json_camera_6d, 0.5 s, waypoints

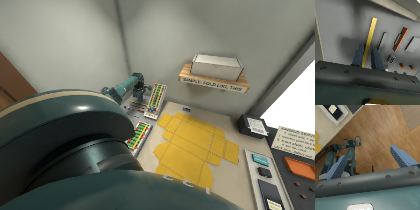R 455 290 -10, 0 75 66, 68 48 -55, 110. L -135 -30 851, 0 75 66, -38 61 -70, 19. Base. Head 47 41. Camera 577, 0 -75 -66
{"right": {"position": [0.455, 0.290, -0.010], "rotation": [0.731, -0.450, 0.513, 0.683, 0.482, -0.549], "gripper": 0.110}, "left": {"position": [-0.135, -0.030, 0.851], "rotation": [0.926, 0.246, -0.285, -0.376, 0.612, -0.695], "gripper": 0.019}, "base": [0.000, 0.000, 0.000], "head": [0.819, 0.720]}

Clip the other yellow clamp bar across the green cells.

{"right": {"position": [0.455, 0.290, -0.010], "rotation": [0.731, -0.450, 0.514, 0.683, 0.482, -0.549], "gripper": 0.110}, "left": {"position": [-0.134, -0.028, 0.851], "rotation": [0.927, 0.247, -0.284, -0.376, 0.613, -0.695], "gripper": 0.019}, "base": [0.000, 0.000, 0.000], "head": [0.818, 0.720]}
